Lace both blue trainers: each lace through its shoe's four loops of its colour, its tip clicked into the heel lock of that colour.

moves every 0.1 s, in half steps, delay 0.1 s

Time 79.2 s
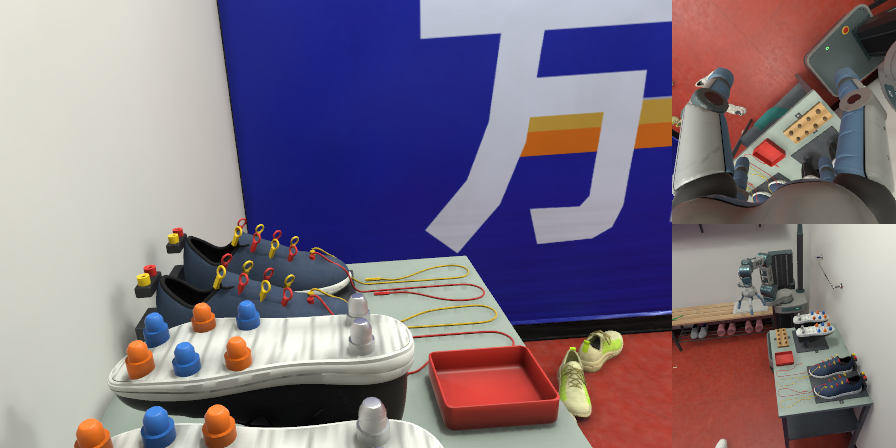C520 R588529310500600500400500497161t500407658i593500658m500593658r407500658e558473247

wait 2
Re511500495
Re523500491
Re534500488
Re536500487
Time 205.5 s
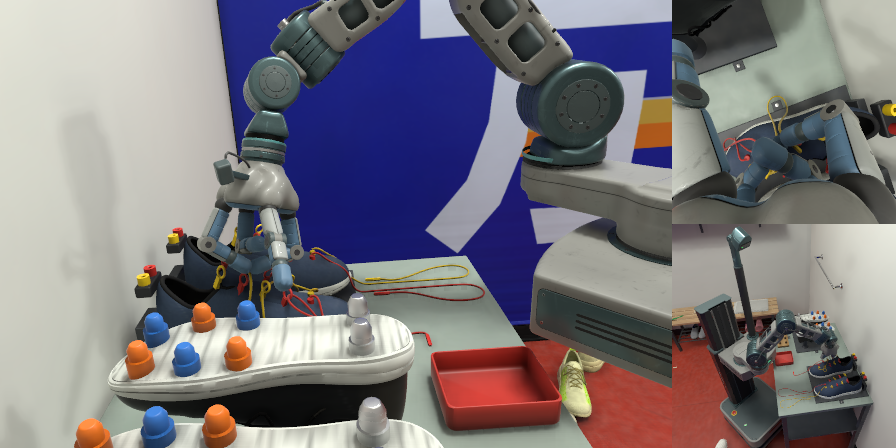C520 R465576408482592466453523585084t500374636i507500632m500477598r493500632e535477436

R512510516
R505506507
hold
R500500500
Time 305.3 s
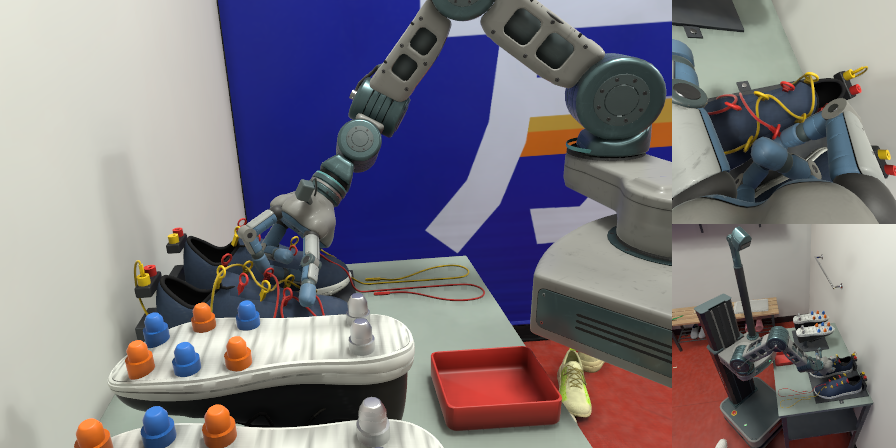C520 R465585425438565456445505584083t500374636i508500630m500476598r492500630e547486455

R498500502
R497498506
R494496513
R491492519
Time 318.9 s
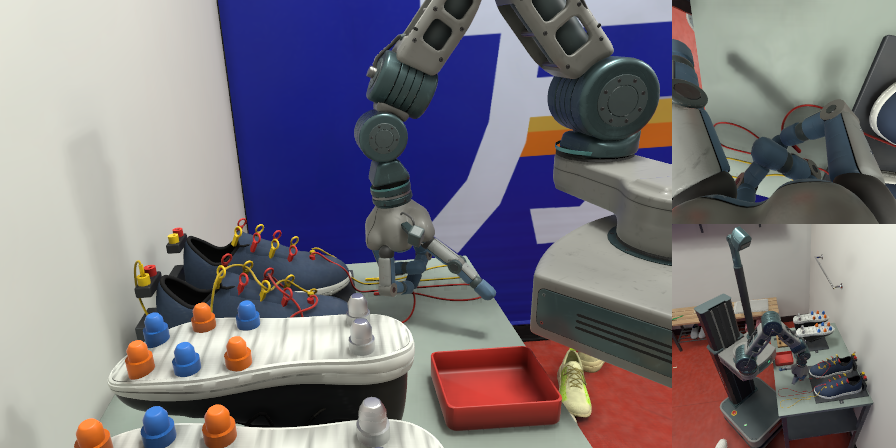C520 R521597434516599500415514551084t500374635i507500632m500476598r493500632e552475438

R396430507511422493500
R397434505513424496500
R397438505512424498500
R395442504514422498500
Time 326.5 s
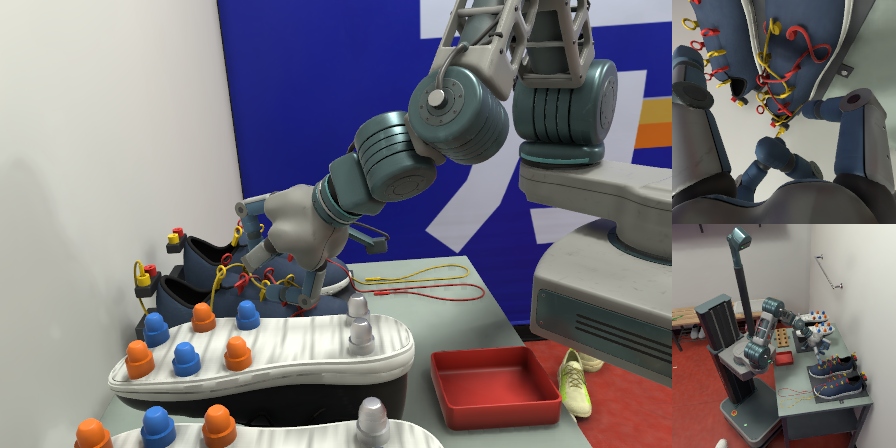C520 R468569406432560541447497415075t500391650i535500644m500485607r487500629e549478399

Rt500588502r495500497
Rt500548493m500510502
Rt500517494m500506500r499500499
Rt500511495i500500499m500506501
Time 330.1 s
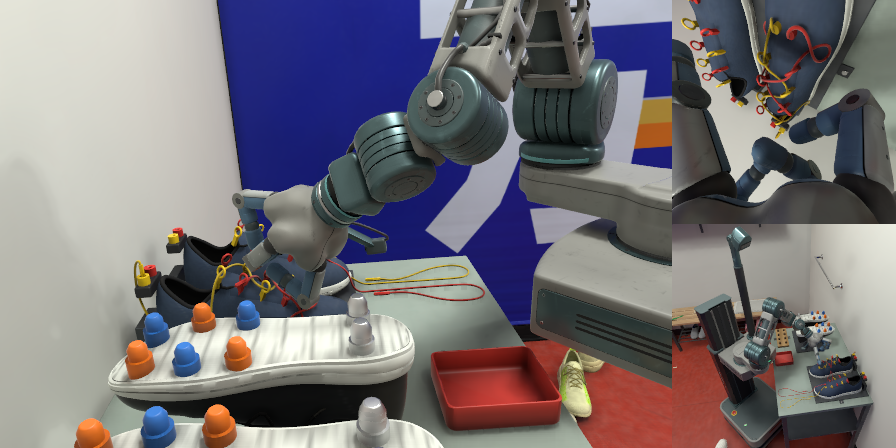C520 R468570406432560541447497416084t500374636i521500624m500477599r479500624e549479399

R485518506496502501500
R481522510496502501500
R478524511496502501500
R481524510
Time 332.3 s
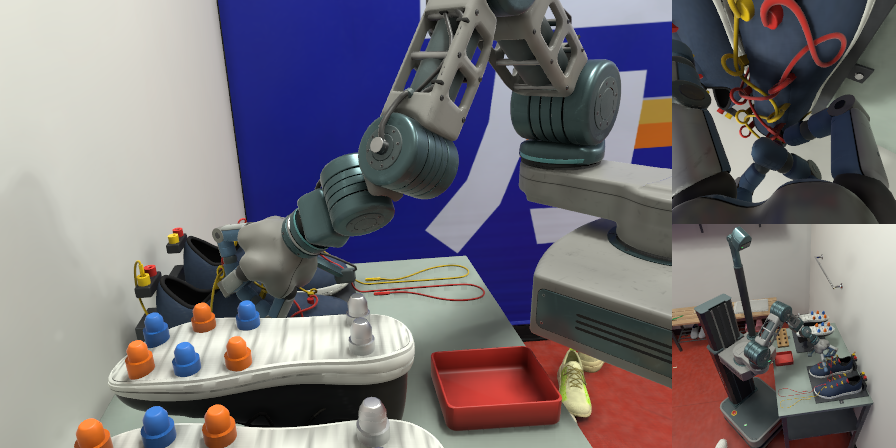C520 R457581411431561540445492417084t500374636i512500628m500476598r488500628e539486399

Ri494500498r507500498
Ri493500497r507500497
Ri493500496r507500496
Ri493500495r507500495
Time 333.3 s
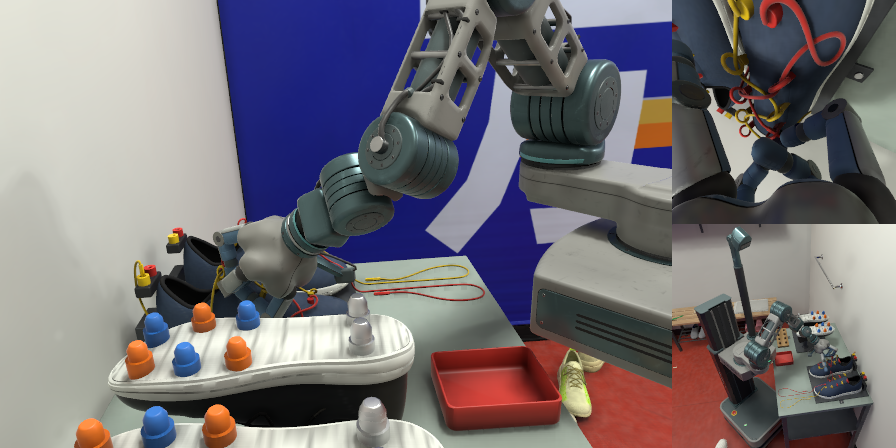C520 R457581410431561540445492417084t500374636i508500629m500476598r492500630e539486399

R495486479498500500500
R499476476
R512460473496498497500
R528440473493494493500e550454533
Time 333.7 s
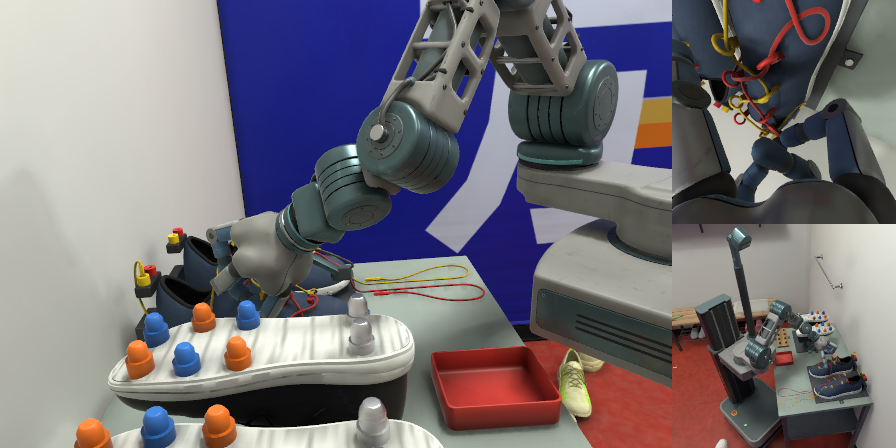C520 R457577406431561539446492417084t500374636i508500629m500476598r492500630e539485398

R544422475487492488500
R557408481484490484500
R561404480484488482500
R563402480482486482500
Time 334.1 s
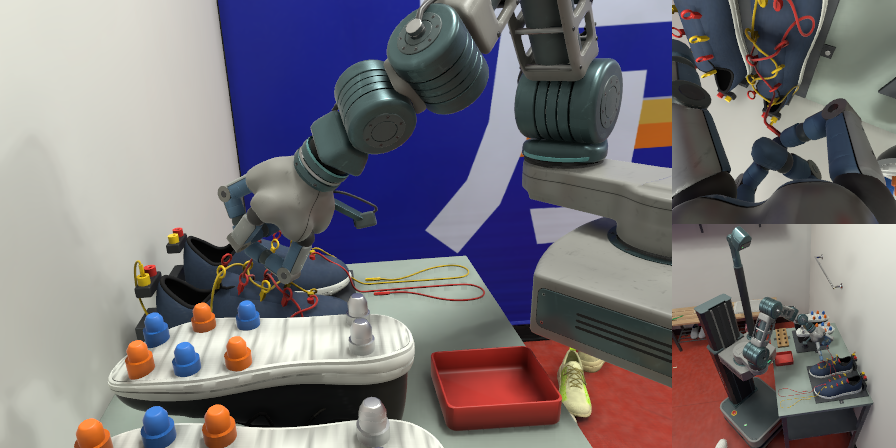C520 R467560400435571528450488414084t500374636i508500629m500476598r492500630e552473408

R563402480482486482500
R563402480485486480500
R563400480485486480500
R563400480485486480500
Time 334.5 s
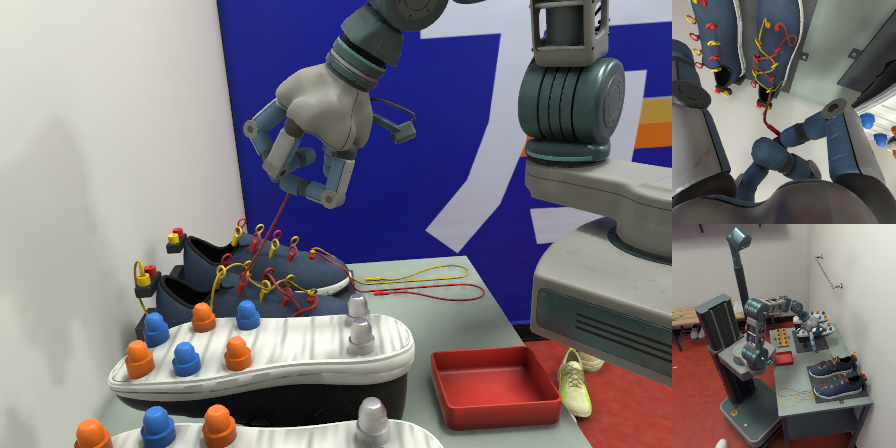C520 R480540395443581513458484411084t500374636i508500629m500476598r492500630e569463424

R563402480485486480500
R559408480486486480500
R551420482488488482500
R536442489492492487500
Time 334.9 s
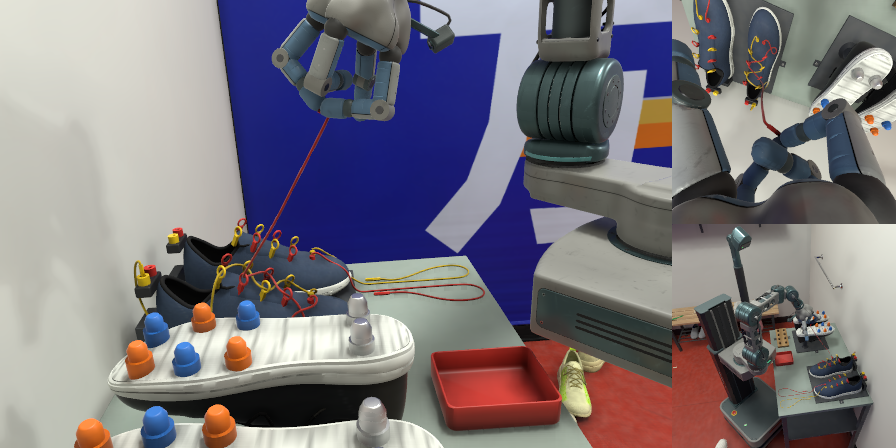C520 R494520391454589498465480409084t500374636i508500629m500476598r492500630e578461434

R521466493495494491500
R508486497
hold
hold
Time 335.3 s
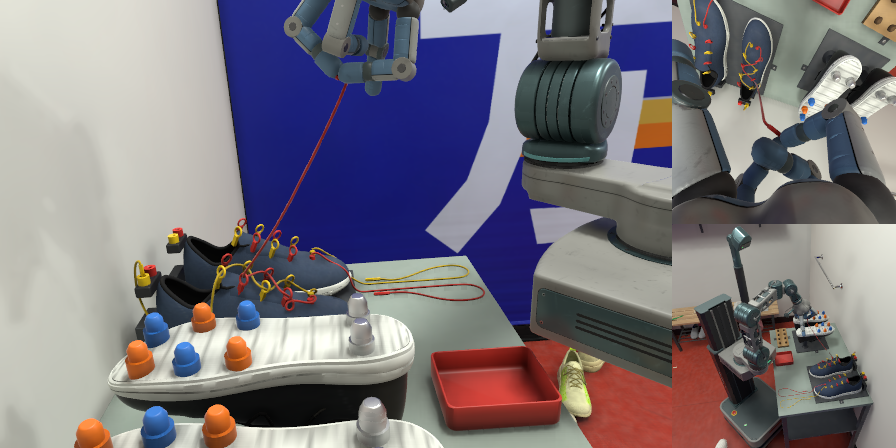C520 R498513390458591494467479408084t500374636i508500629m500476598r492500630e580461436

hold
hold
hold
hold
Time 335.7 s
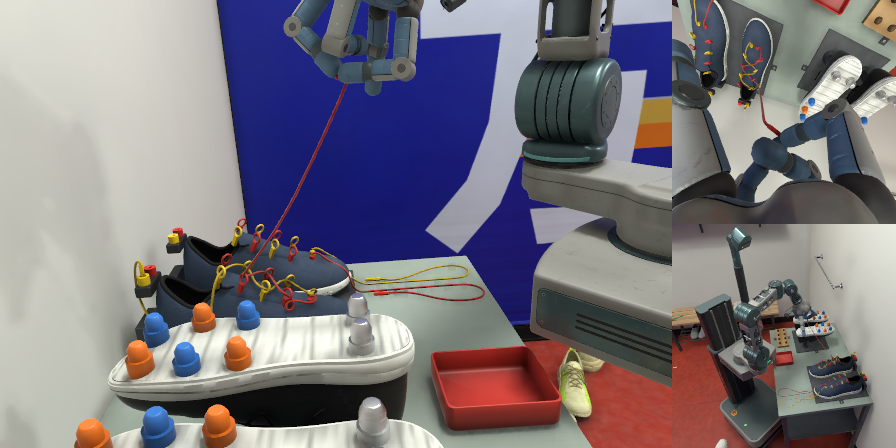C520 R498513390459591494467479408084t500374636i508500629m500476598r492500630e580461436

hold
hold
hold
hold
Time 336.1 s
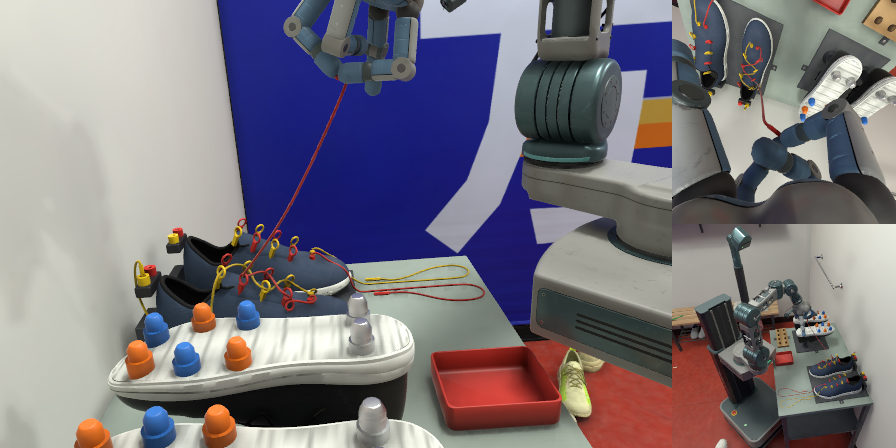C520 R498513390459591494467479408084t500374636i508500629m500476598r492500630e580461436

hold
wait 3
R502496498
R504490497
R509484493
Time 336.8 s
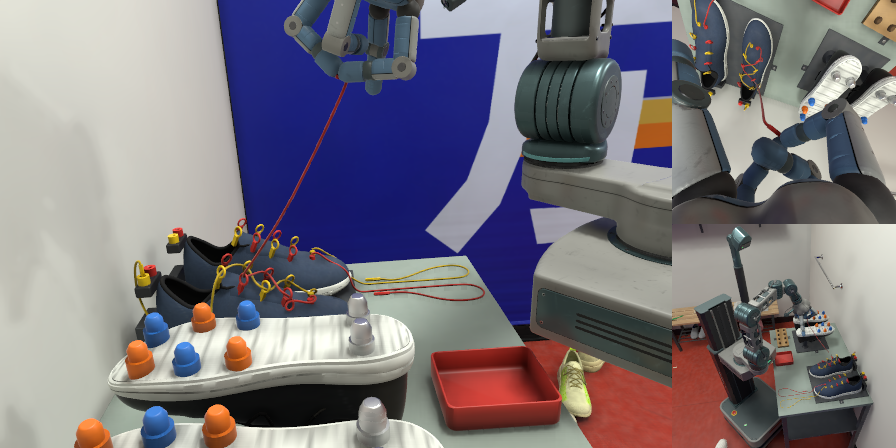C520 R498513390459591494467479408084t500374636i508500629m500476598r492500630e580461436

R511480493
R511482493
R507488495
hold
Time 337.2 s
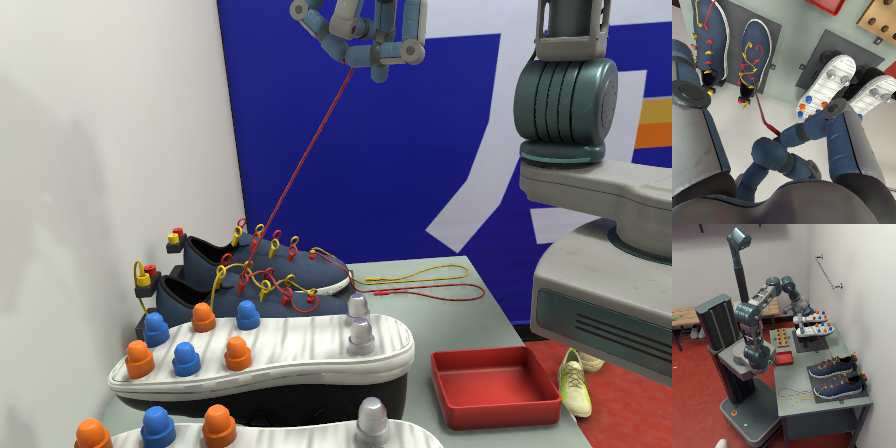C520 R500509388458591494467479408084t500374636i508500629m500476598r492500630e579461435

hold
hold
hold
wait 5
R511502493
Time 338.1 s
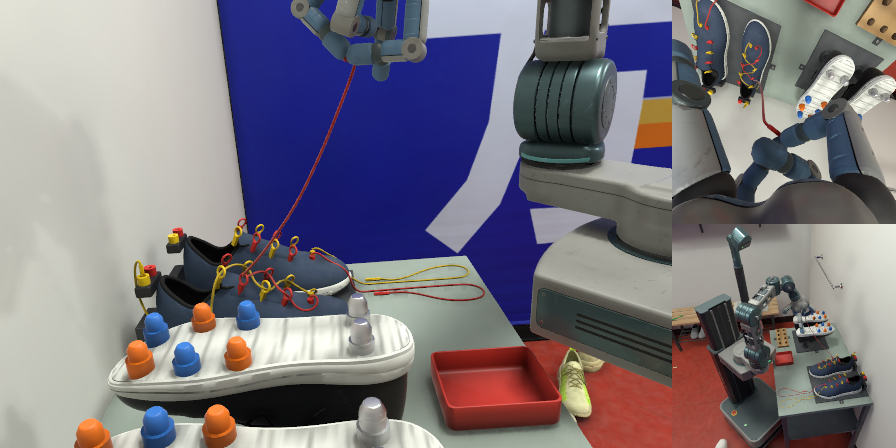C520 R500509388459591494467479408084t500374636i508500629m500476598r492500630e578461435

R524506485498500498500
R542512475
R555520467497500496500
R561534464495498493500
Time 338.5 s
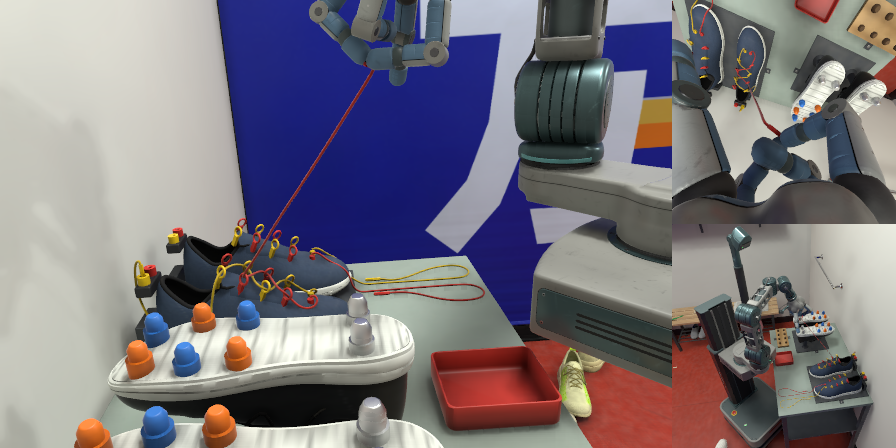C520 R507511384459591493467478408084t500374636i508500629m500476598r492500630e579461436

R559546467495498491500
R549562482499498490500
R538578501502500488500
R525592525504500486500
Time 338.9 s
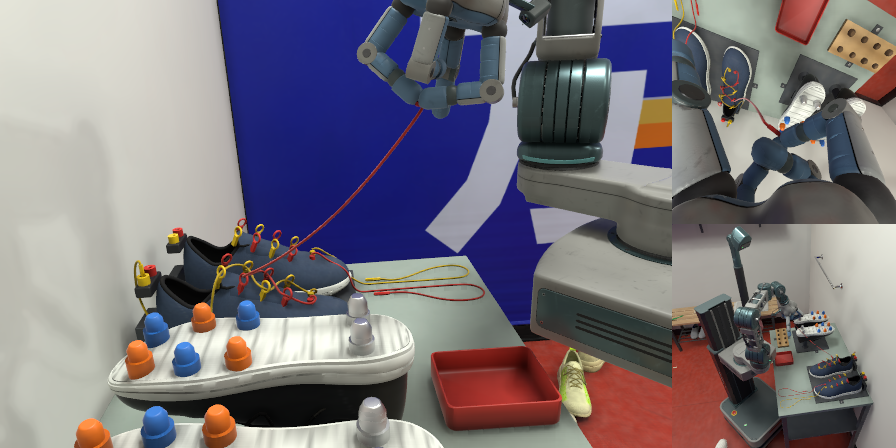C520 R518522379465593492466479408084t500374636i508500629m500476598r492500630e580461441

R516602545506502483500
R513608554507502481500
R513608556507502481500
R513608556509502481500
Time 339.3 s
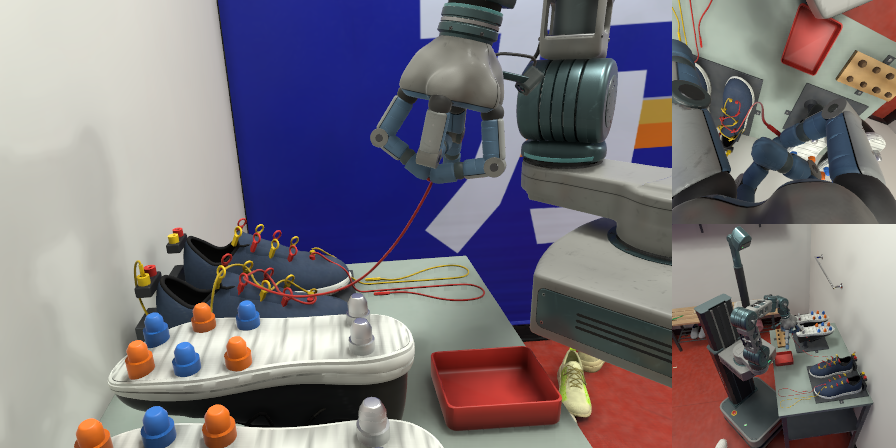C520 R522545388476597497463488408084t500374636i508500629m500476598r492500630e584461442

R511608556509504481500
R511608556509504481500
R511608556508504483500
R511606556508504483500e445518458
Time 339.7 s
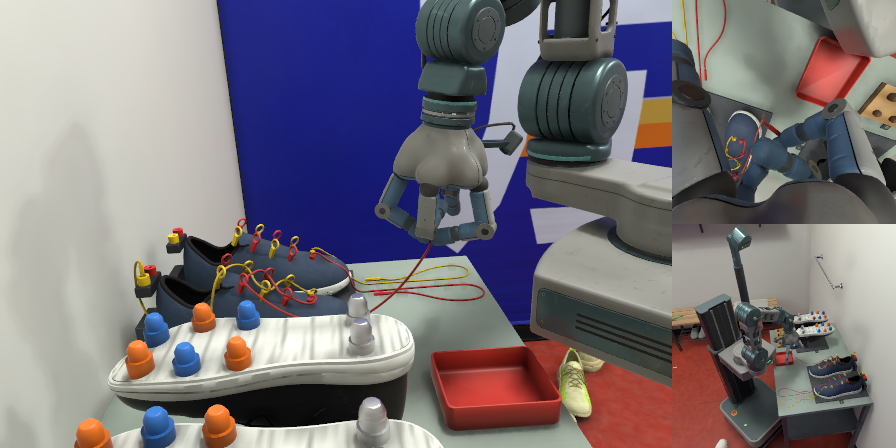C520 R525568400490599504459499409084t500374636i508500629m500476598r492500630e579461435

R511606556508504483500e437528461
R512602550506504485500
R507594539506504487500
R503582523503504490500
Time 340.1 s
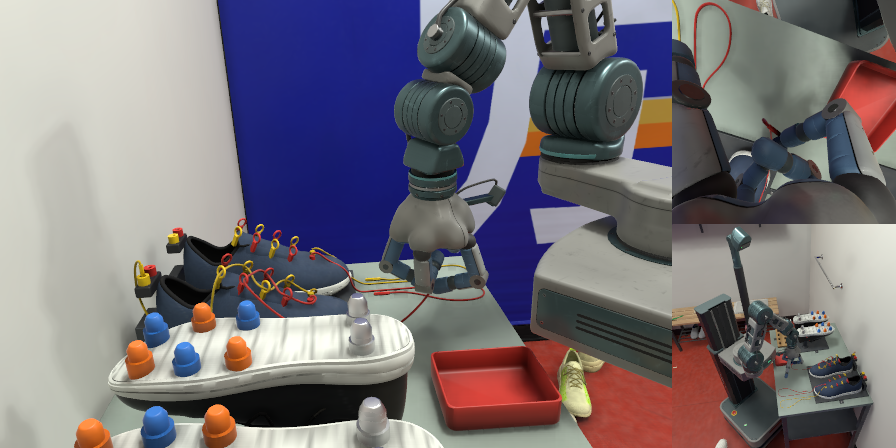C520 R527591411502600509457509410084t500374636i508500629m500476598r492500630e565466426

R499568506503502496500
R497556496
R495548491
R497536492
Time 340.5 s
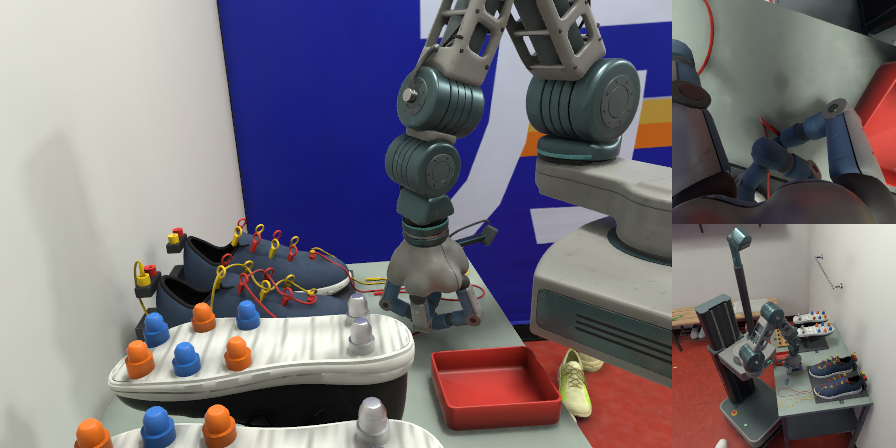C520 R527605413506599511456513411084t500374636i508500629m500476598r492500630e551474419

R497522494
R498510498
hold
hold
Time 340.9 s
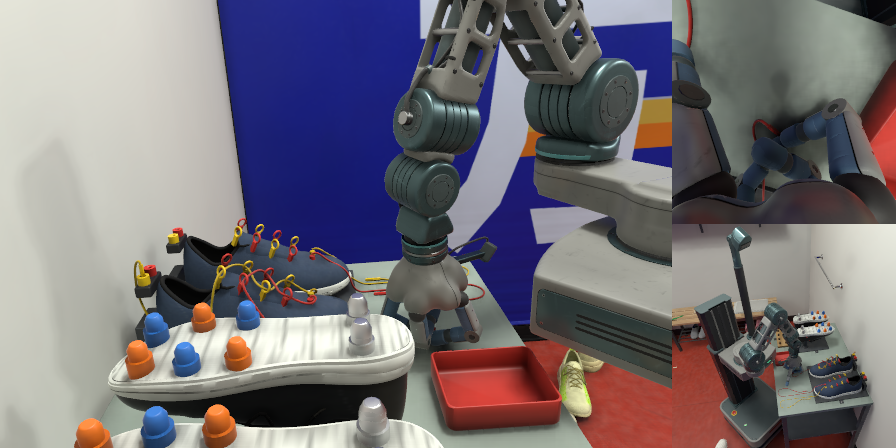C520 R527610412506599511456512411084t500374636i508500629m500476598r492500630e547478416

hold
hold
Ri510500508r499500500
Ri506500500r501500500
Ri508500504r501500500
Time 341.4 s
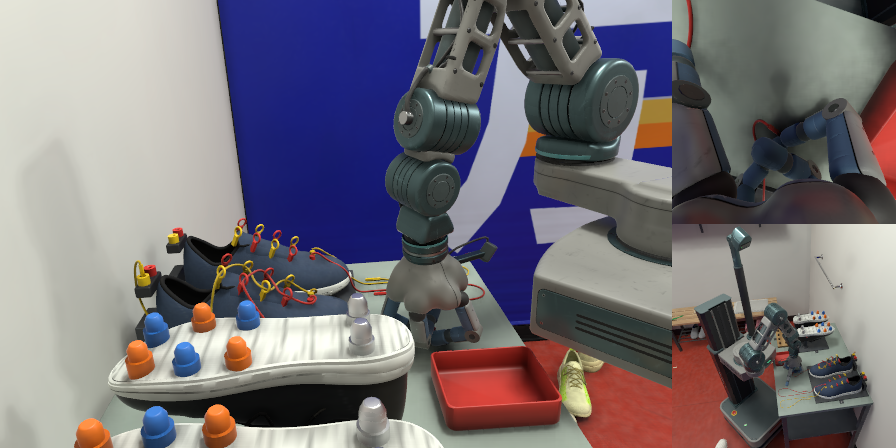C520 R527609412505599511456512411084t500374636i510500632m500476598r492500629e547478416

Ri511500507r500500501
Ri511500507r499500500
Ri511500507
Ri511500506
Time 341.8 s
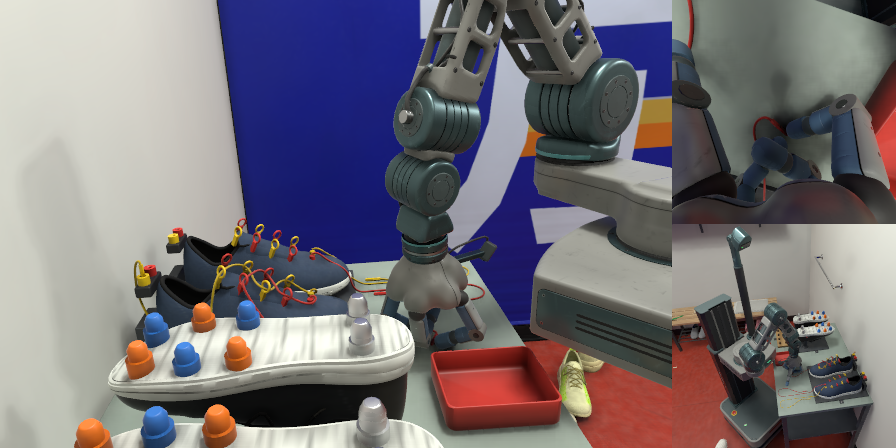C520 R527609412505599511456512411084t500374636i518500635m500476598r492500630e547477417

Ri511500506
Ri511500506
Ri511500506
Ri511500506
Ri511500506
Ri511500506
R502500498i512500505
R502494500
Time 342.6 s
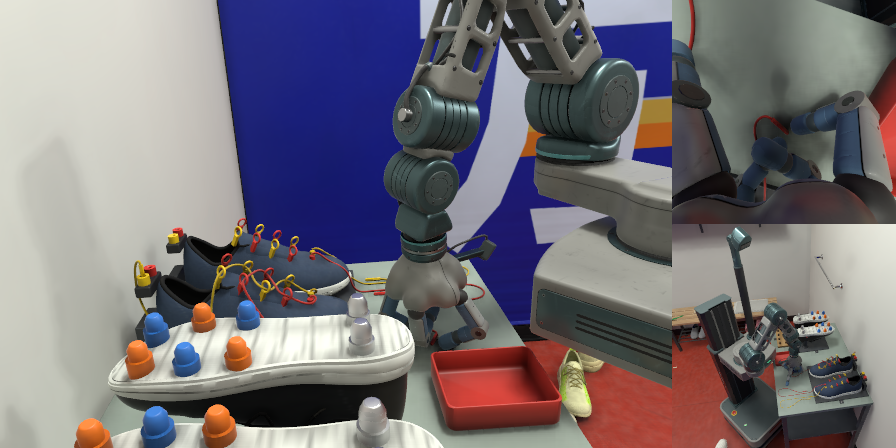C520 R526609412505599511456512411084t500374636i524500636m500476598r492500630e547477417

R502484502500494500500i512500505
R503472504500484500500i512500504
R503466504500468500500i510500504
R503466506500456500500i504500503
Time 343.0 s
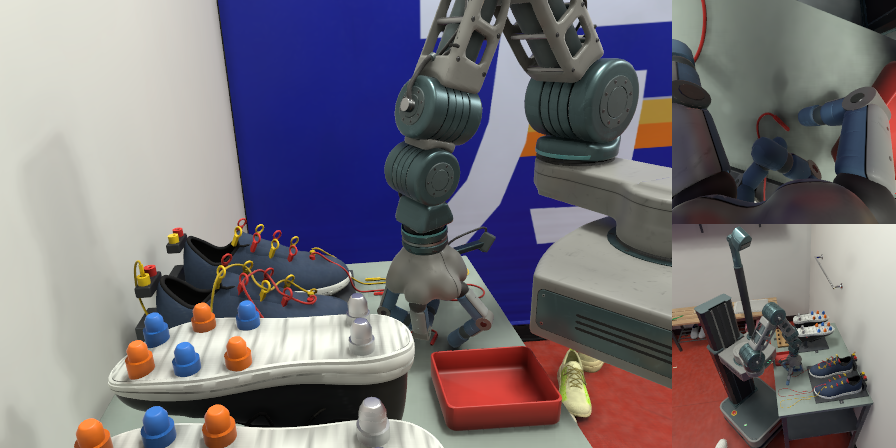C520 R527605412505599511461512409084t500374636i537500642m500476598r492500630e550475418

R503474506502460500500i500500503
R503484506502472500500i499500503
R502492502500486500500i500500503
Ri502500503
